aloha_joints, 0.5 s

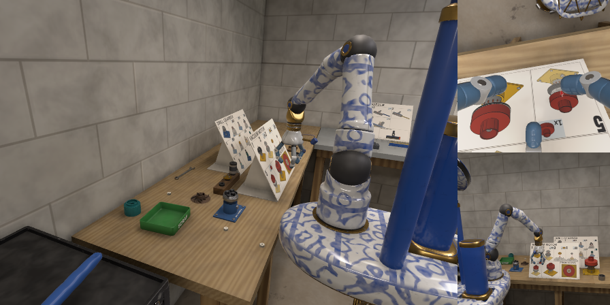R joints 88 19 37 119 -15 47 -93, 276 -311 1004, 0 1 -100, 63 77 1, 60, tips 0 -38 140, 33 19 140, -33 19 140. Torso joints 581. Base. Camera 106 793 1416, 36 -87 -32, -92 -39 3
[1.536, 0.326, 0.652, 2.078, -0.258, 0.827, -1.616, 0.42, 0.000, -0.038, 0.140, 0.033, 0.019, 0.140, -0.033, 0.019, 0.140, 0.581, 0.000, 0.000, 0.000]

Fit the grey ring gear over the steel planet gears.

[1.484, 0.606, 0.466, 1.750, -0.349, 0.869, -1.481, 0.42, 0.000, -0.038, 0.140, 0.033, 0.019, 0.140, -0.033, 0.019, 0.140, 0.581, 0.000, 0.000, 0.000]
